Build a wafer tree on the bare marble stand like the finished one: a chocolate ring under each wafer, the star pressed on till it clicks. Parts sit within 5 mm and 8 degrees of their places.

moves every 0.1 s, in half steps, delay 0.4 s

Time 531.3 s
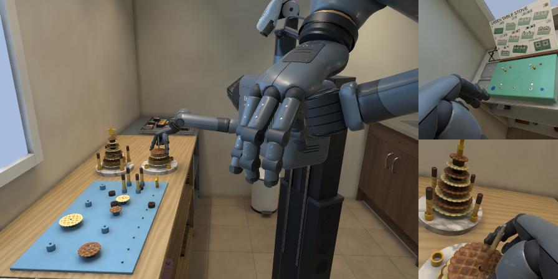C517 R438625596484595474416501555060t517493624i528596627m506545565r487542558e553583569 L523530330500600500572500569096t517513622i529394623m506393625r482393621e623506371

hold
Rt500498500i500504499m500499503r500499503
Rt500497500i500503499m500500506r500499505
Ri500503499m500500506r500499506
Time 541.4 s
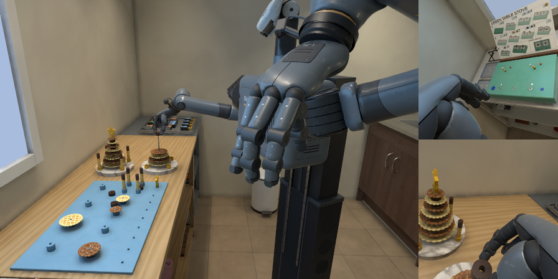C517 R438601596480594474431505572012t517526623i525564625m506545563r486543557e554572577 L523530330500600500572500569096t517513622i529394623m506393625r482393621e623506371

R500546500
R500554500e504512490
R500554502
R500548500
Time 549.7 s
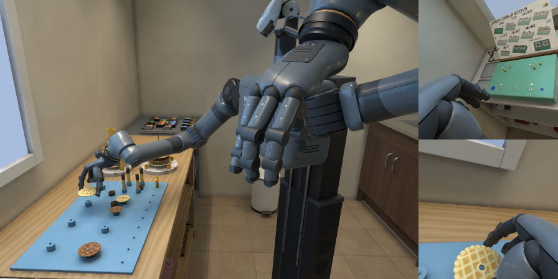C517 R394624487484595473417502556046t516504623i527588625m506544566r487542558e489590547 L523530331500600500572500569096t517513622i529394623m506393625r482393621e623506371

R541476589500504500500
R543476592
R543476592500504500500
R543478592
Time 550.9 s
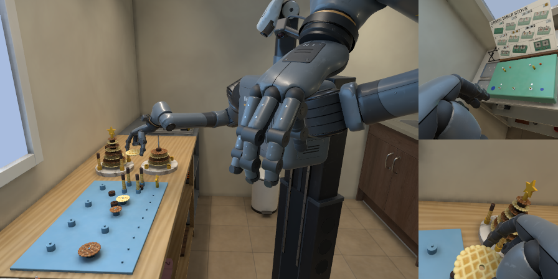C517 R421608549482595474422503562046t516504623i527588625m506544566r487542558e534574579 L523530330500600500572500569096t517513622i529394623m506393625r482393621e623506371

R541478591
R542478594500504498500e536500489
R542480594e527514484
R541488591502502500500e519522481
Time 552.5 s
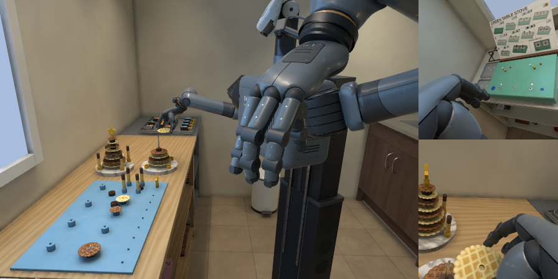C517 R446600605481595475425502566046t516504623i527588625m506544566r487542558e559572575 L523530330500600500572500569096t517513622i529394623m506393625r482393621e623506371

R476504470
R485506479
R494510489
R498512498
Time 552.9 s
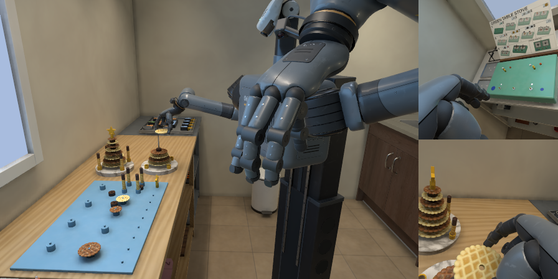C517 R442600600481595475425502566046t516504623i527588625m506544566r487542558e555574575 L523530330500600500572500569096t517513622i529394623m506393625r482393621e623506371

R500516500
R500518500
R500518500
R500520500
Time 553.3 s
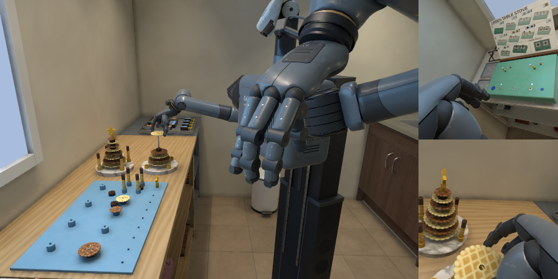C517 R439601596481595476425502566046t516504623i527588625m506544566r487542558e554575575 L523530330500600500572500569096t517513622i529394623m506393625r482393621e623506371

R500532500
R500542500
R500552502
R500556502
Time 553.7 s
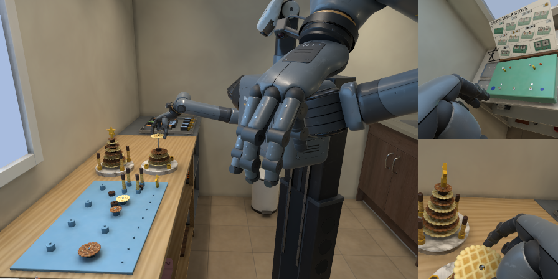C517 R439606596481595475425502566046t516504623i527588625m506544566r487542558e554577574 L523530330500600500572500569096t517513622i529394623m506393625r482393621e623506371

R500544500
R500526500
R500512500
hold
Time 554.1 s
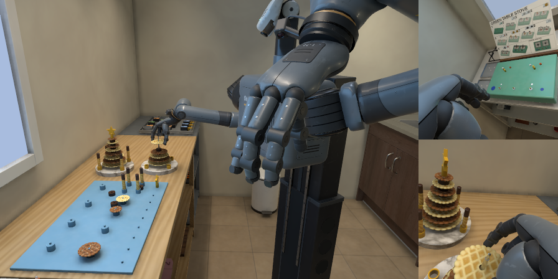C517 R439614596481595475425502566046t516504623i527588625m506544566r487542558e555579572 L523530330500600500572500569096t517513622i529394623m506393625r482393621e623506371

hold
Rt501505500i499495500
R500500500t501502500i500498500
Rt500499500i500501500
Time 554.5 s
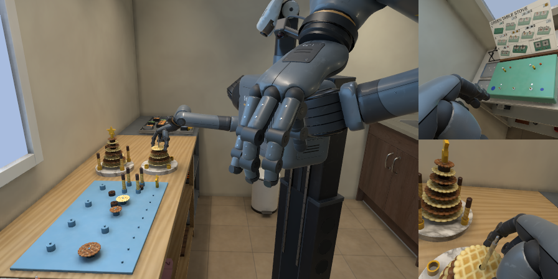C517 R439621596481595475425502566046t516504623i527588625m506544566r487542558e555581570 L523530330500600500572500569096t517513622i529394623m506393625r482393621e623506371

Rt500499500i500501500
Rt500498500i500502500
Rt500498500i500502500
Rt500494500i501506500m500500501r500499501
Rt500492500i501508500m500499505r500499505
Rm500500506
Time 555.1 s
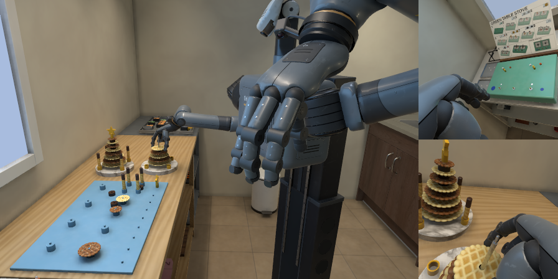C517 R439621596481595475425502566048t517503623i528590625m506544566r487542558e555581570 L523530330500600500572500569096t517513622i529394623m506393625r482393621e623506371

Rt500496500m500500506r500499506
Rm500500505r500499504
Rr500499503
Rm500500502r500500502
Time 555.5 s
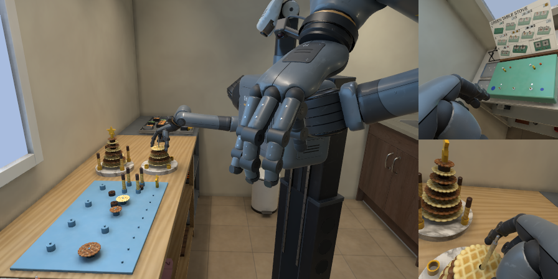C517 R439621596481595475425502566060t516495623i528599625m506543570r487541562e555581570 L523530330500600500572500569096t517513622i529394623m506393625r482393621e623506371

hold
hold
R504476503t500507500i499493500
R506450503t501512500i499488500e507476517
R500428490498490500500t501512500i499488500
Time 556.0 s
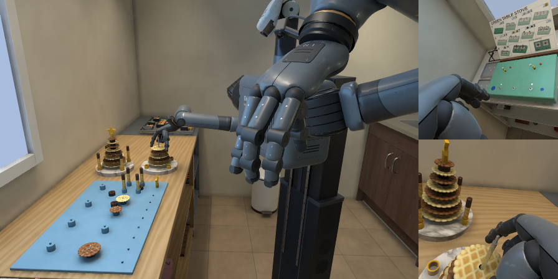C517 R439621596481595475425502566062t516493623i528599625m506544575r487540566e555581570 L523530330500600500572500569096t517513622i529394623m506393625r482393621e623506371

R490418472498480500500t500511500i499489500
R473436449500474500500t500512500i499488500m500500499r500500499
R460464431500470498500t500503500i500498500m500500501r500499500
R453488424500466498500t500507500i499493500m500500499r500500499
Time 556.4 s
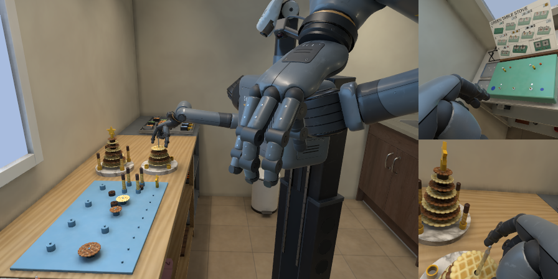C517 R439611595481595474423502564046t517504624i527589625m506544575r487540567e555577574 L523530330500600500572500569096t517513622i529394623m506393625r482393621e623507371

R453502426500466500500t500498500i500502500m500500501r500500501
R456508430498466500500
R458510433498466500500
R460514433500466500500
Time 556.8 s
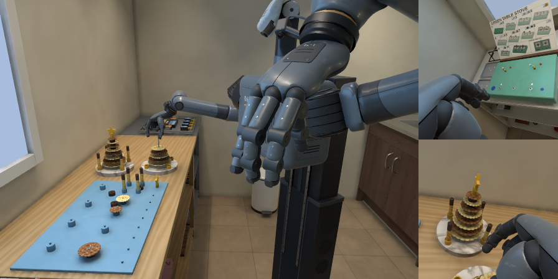C517 R432602581489595471411503545034t517512624i527581625m506544575r487540566e549573578 L523530330500600500572500569096t517513622i529394623m506393625r482393621e623507371

R460514433500466500500
R459514435498468500500
R459512437498468500500
R459512435500466500500
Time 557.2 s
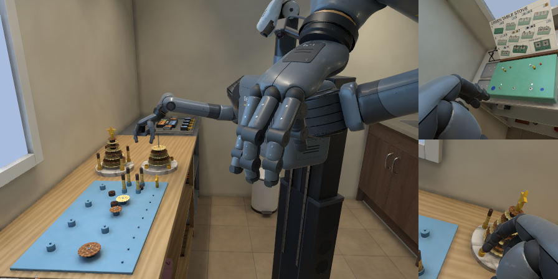C517 R423604566497595469402504520036t517511624i527581625m506544575r487540567e538572580 L523530330500600500572500569096t517513622i529394623m506393625r482393621e623507371

R459514435500466500500
R459516435500468500500
R458518433500468500500
R458526431498466500500
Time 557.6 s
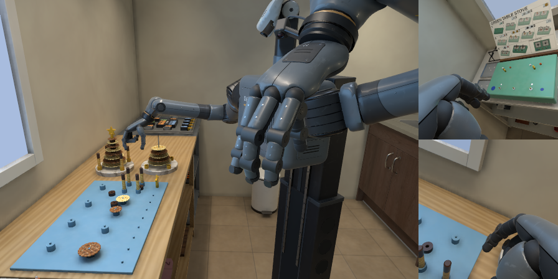C517 R415608551506595468400504494036t517510624i527581625m506544575r487540567e525571581 L523530330500600500572500569096t517513622i529394623m506393625r482393621e623507371

R458534433498466500500
R459548435500468502500
R463562440500470502500
R471574453500476500500
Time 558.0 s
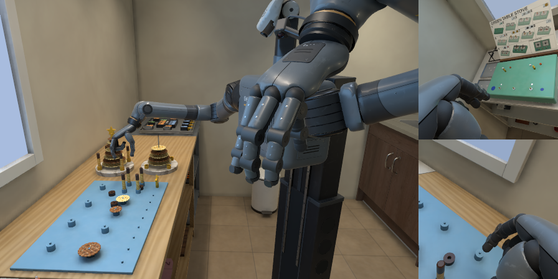C517 R407611538514595471404505472036t517510624i527582625m506544575r487540567e513571579 L523530330500600500572500569096t517513622i529394623m506393625r482393621e623507371

R479580466500484500500
R489568482500492502500
R497546493
R502522498
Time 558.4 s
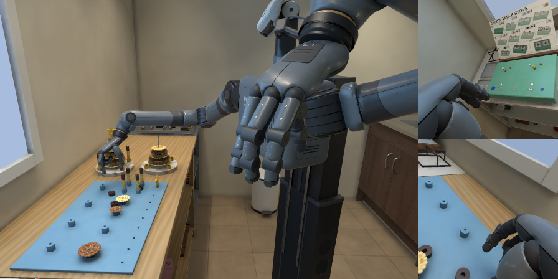C517 R399625523522594475415505447036t517510624i527582625m506544575r487540567e495576567 L523530330500600500572500569096t517513622i529394623m506393625r482393621e623507371

hold
hold
R500500502
R500502500t500503500i500497500
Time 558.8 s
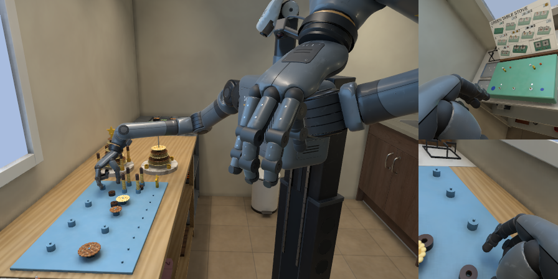C517 R397636520522594475417505444036t517510624i527582625m506544575r487540567e493579563 L523530330500600500572500569096t517513622i529394623m506393625r482393621e623507371

R503510492500500498500t500509500i499492500
R506520485t500512500i499488500
R506526485t500511500i499488500
R506526489t500510500i499490500
R503520494t500508500i500495500
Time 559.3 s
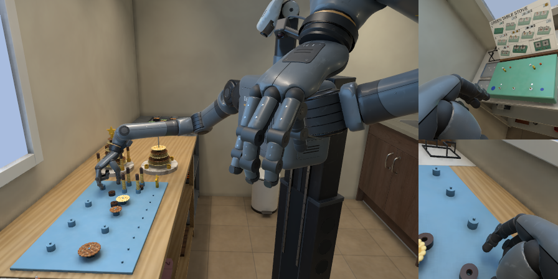C517 R398637520522594475417505444034t517512624i527580625m506544575r487540567e493580562 L523530330500600500572500569096t517513622i529394623m506393625r482393621e623507371

R500514498t500503500i500497500
R500508498t500500499i500498499
Rt500503499i499493498m500500498r500500498
Rt501507498i499490497m500500497r500500497
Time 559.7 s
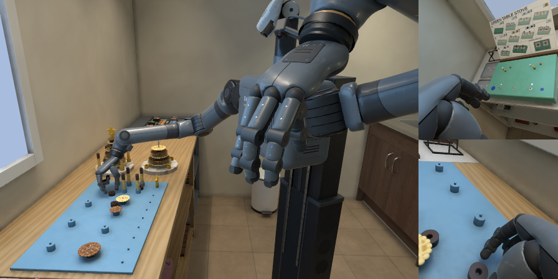C517 R399642517523594475417505444016t517523624i525568625m506544575r487540567e493582561 L523530330500600500572500569096t517513622i529394623m506393625r482393621e623507371

Rt501510498i499490497
Rm500500497r500500497
Rt501510498m500500497r500500497
Rm500500497r500500497
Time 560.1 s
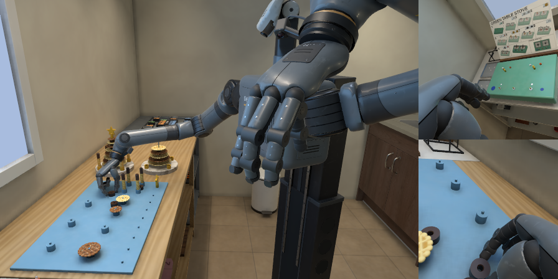C517 R399644517523594475417505444013t517525623i525564624m506544574r487540566e493582560 L523530330500600500572500569096t517513622i529394623m506393625r482393621e623507371

Rt502510498m500500497r500500497
hold
Rm500500497r500500497
hold
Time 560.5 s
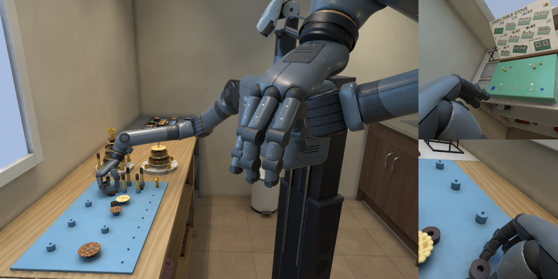C517 R399644517523594475417505444011t516526623i525563624m506544571r487540563e493582560 L523530330500600500572500569096t517513622i529394623m506393625r482393621e623507371

R500496500m500500497r500501498
R500490500
R500482500
R497476504m500501498r500501499
R486470524
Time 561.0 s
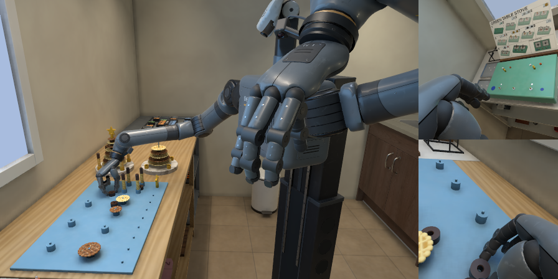C517 R399643517523594475417505444011t516526623i525564624m506544567r487540558e493582560 L523530330500600500572500569096t517513622i529394623m506393625r482393621e623507371

R477464547
R490460567500502500500
R512456581
R529454585502504500500
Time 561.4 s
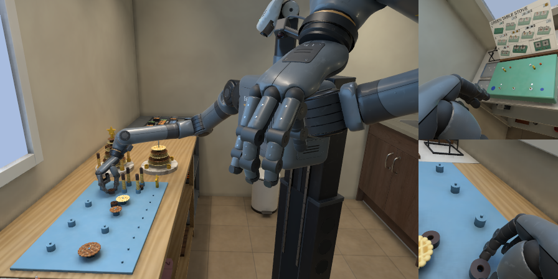C517 R398639518523594475417505444012t516526623i525564624m506544564r487542557e492580562 L523530330500600500572500569096t517513622i529394623m506393625r482393621e623507371

R539454585502506500500
R546458582
R546460580500504500500e547468540
R544460580500506500500
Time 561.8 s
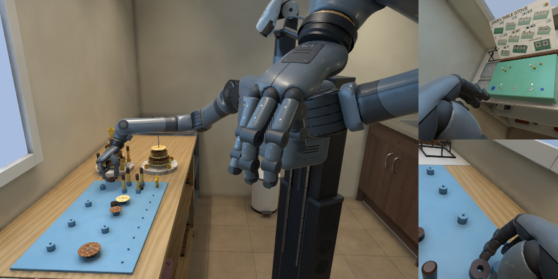C517 R397630533522594475416505445012t516526623i525564624m506545563r487542557e496575568 L522530330500600500572500569096t517513622i529394623m506393625r482393621e623507371

R544460580
R546460580498504498500
R548460580500506498500
R548460580500506498500
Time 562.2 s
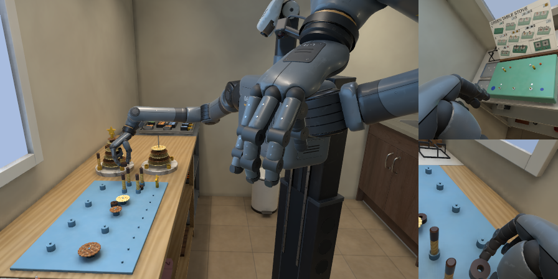C517 R407620552520595475414505449012t516526623i525564624m506545563r487542557e507568577 L523530330500600500572500569096t517513622i529394623m506393625r482393621e623506371

R546460580500504500500
R544460582500504500500
R544462582500504498500
R545464578
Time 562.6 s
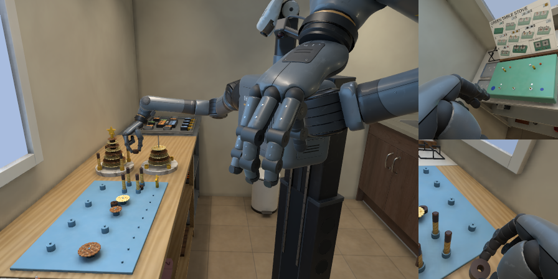C517 R417611570519595474412505453012t516526623i525564624m506545563r487542557e516564582 L523530330500600500572500569096t517513622i529394623m506393625r482393621e623506371

R543466573500502498500e513478510
R535474560e509480507
R524484542e501486504
R511492520
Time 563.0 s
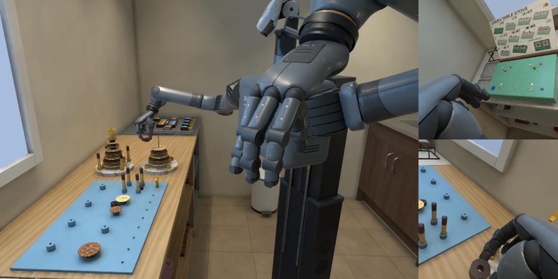C517 R425603586518595473411505456012t516526623i525564624m506545563r487542557e521562584 L523530330500600500572500569096t517513622i529394623m506393625r482393621e623506371

hold
R500500500
hold
R502500498
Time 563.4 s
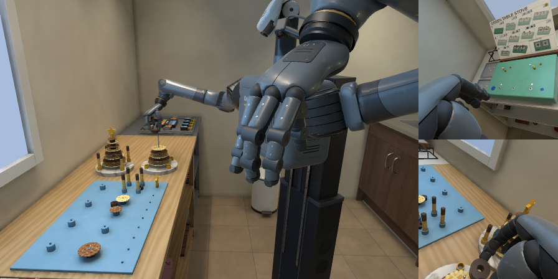C517 R433598600518594473410505456012t516526623i525564624m506545563r487542557e523558586 L523530331500600500572500569096t517513622i529394623m506393625r482393621e623506371

R507500491
R513500482
R513502480
R511506483
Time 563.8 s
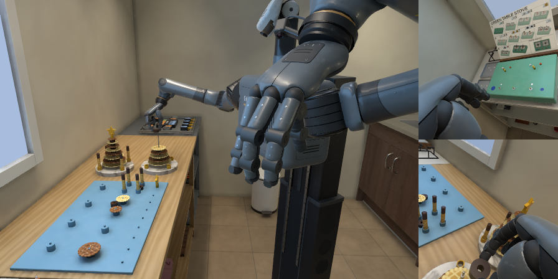C517 R433597600519594473410505456012t516526623i525564624m506545563r487542557e523558586 L523530330500600500572500569096t517513622i529394623m506393625r482393621e623506371

R505510491
R500512498
R500516500
R500518500t503510498r500501499
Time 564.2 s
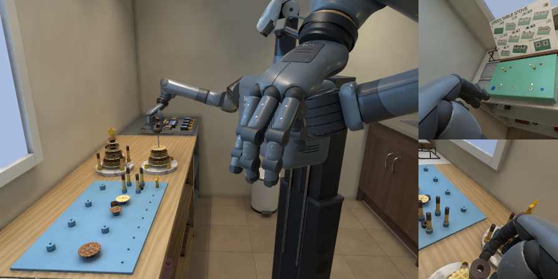C517 R436598597519595473410505456012t516526623i525564624m506545563r487542557e527559586 L523530330500600500572500569096t517513622i529394623m506393625r482393621e623506371

R500520500
R500520500
R500528500
R500540500
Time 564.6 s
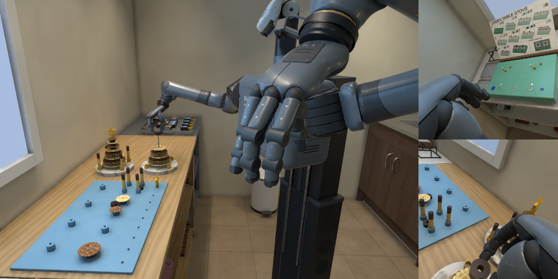C517 R436601596519594473410505456012t516526623i525564624m506545563r487542557e528561585 L523530330500600500572500569096t517513622i529394623m506393625r482393621e623506371

R500548500
R500550500
R500540500502500500500e498506498
R500526500
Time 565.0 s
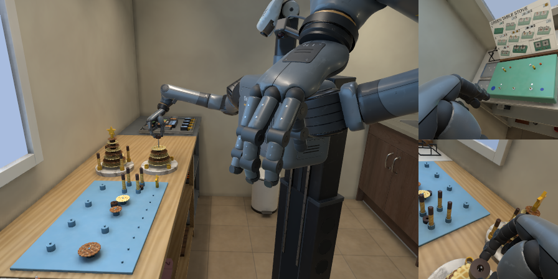C517 R436607596519594473410506456012t517526623i525564624m506545563r486543556e527563584 L523530330500600500572500569096t517513622i529394623m506393625r482393621e623506371

R500510500
hold
hold
R500500500500502500500t501505499i499496499
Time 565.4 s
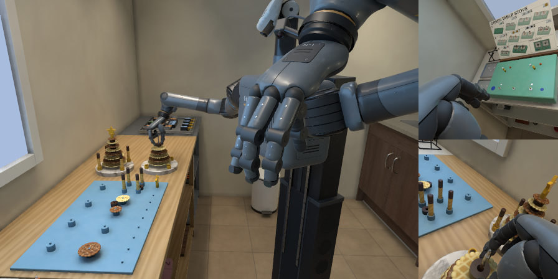C517 R436616596519595474410506456012t517526623i525564624m506545563r486543556e527565583 L523530331500600500572500569096t517513622i529394623m506393625r482393621e623506371

R500500500500504500500t501500500i500499500
Rt500499500i500501500
R500500500500502500500t500498500i500501500
Rt500498500i500502500
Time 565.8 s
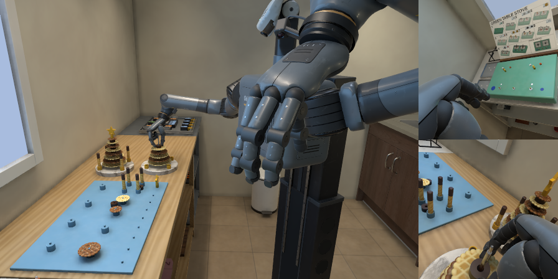C517 R436617596519595474410506456012t517526623i525564624m506545563r486543556e527566583 L523530330500600500572500569096t517513622i529394623m506393625r482393621e623506371

Rt500497500i500503500
Rt500492500i501509500m500499504r500498504
R500488498500498500500t500487500i501514500m500500506r500497506
R501466492498496500500t500484500i502518500m500500506r500498508
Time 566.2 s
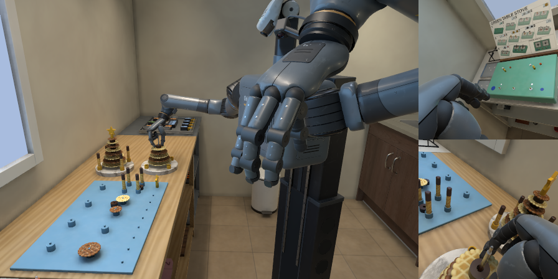C517 R436617596518595473409506458015t517524623i525566625m506545563r486543556e527566583 L523530330500600500572500569096t517513622i529394623m506393625r482393621e623506371

R498450473t500482500i502519500m500500506
R492448444500498500500t500484500i502517500m500500505r500500504
R488458417t500489500i501511500m500499504r500500503
R486480405500502500500m500500503
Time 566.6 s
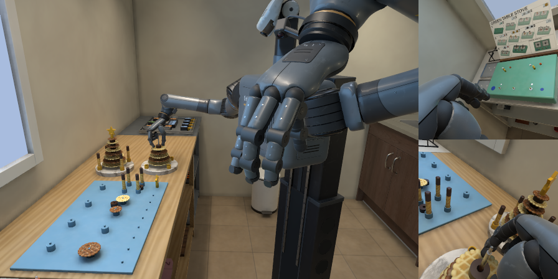C517 R436615596519595473410506457030t517514624i526577625m506544568r487541560e528565584 L523530331500600500572500569096t517513622i529394623m506393625r482393621e623506371

R483500398e516504498
R483510400498504500500
R483516400498504502500
R485518401500504502500
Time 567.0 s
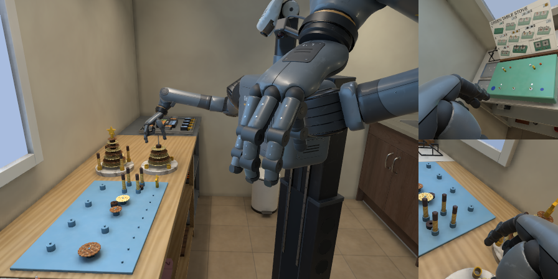C517 R434605582519595474410506457057t517496624i528596625m506544574r487540566e532564584 L523530330500600500572500569096t517513622i529394623m506393625r482393621e623506371

R485518399500504502500
R485518399498504502500
R485518401498504502500
R483520400500504502500
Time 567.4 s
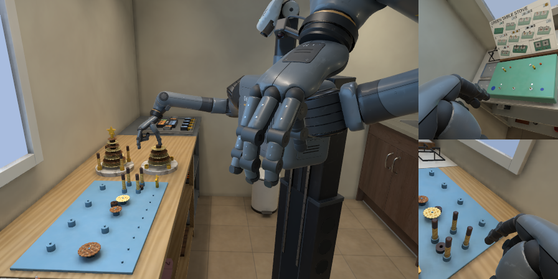C517 R431608562518595473409506459059t517495624i528597625m506544575r487540567e533565584 L523530330500600500572500569096t517513622i529394623m506393625r482393621e623507371

R483520400500506502500e468504497
R485518401e463510492
R485518401500504502500
R485518401500506502500
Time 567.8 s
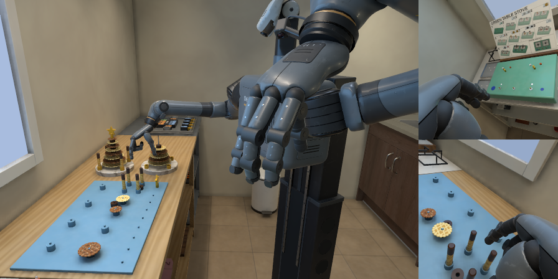C517 R428612537516595472408505462059t517496624i528597625m506544575r487540567e528568582 L523530330500600500572500569096t517513622i529394623m506393625r482393621e623507371

R485518401498506502500
R485518401498504502500
R485520403500504502500
R485520403500506502500
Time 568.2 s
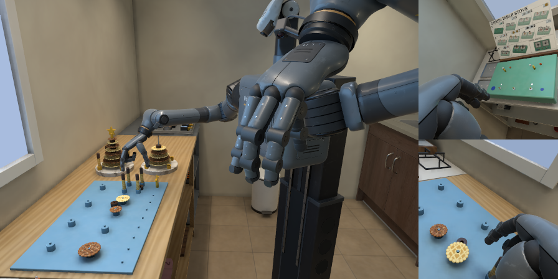C517 R425616517515595472406504465058t517496624i528597625m506544575r487540567e521570581 L523530330500600500572500569096t517513622i529394623m506393625r482393621e623506371

R485518401
R485518401498504500500
R485520403500506500500
R485520401500504502500
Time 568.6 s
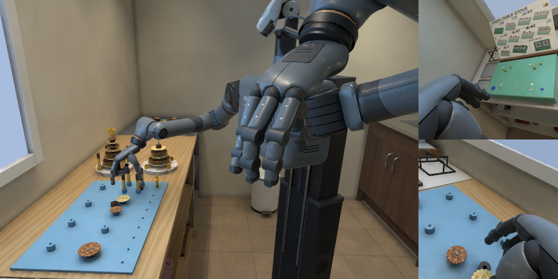C517 R422621495513595471405503468058t517496624i528597625m506544575r487540567e510578573 L523530330500600500572500569096t517513622i529394623m506393625r482393621e623506371

R485518401500504502500
R485518403500504502500
R483520400498504502500
R485522401
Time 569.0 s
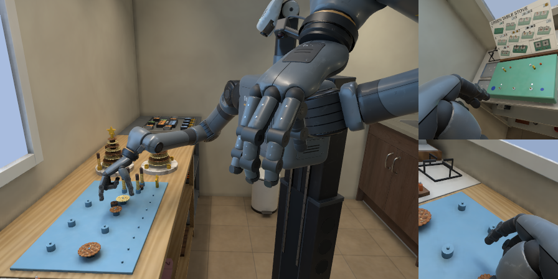C517 R419625473512595471404503472058t517496624i528597625m506544575r487540567e500588559 L523530330500600500572500569096t517513622i529394623m506393625r482393621e623506371

R485522403500502502500
R484524406500502502500
R488528419
R492528444
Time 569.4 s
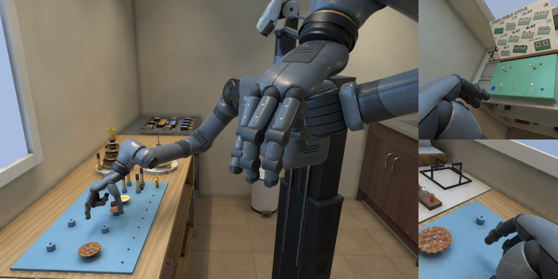C517 R416630448510595470403502475058t517496624i528597625m506544575r487540567e490596536 L523530330500600500572500569096t517513622i529394623m506393625r482393621e623506371

R495522469
hold
R500502500
hold
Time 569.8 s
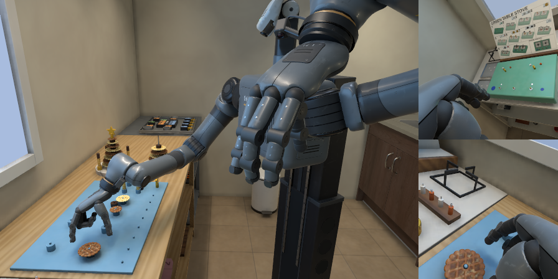C517 R414636428509595470403502476058t517496624i528597625m506544575r487540567e487597521 L523530330500600500572500569096t517513622i529394623m506393625r482393621e623506371

hold
hold
R502508500t500502500i500497500
R504514503500502498500t500507500i499492500
